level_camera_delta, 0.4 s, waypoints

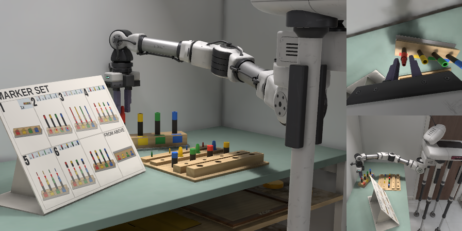R -164 295 1843, 0 100 -2, 76 1 65, 27. Base. Camera 429, 0 17 99, 100 -1 0

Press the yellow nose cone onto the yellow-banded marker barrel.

R500494500500500500500
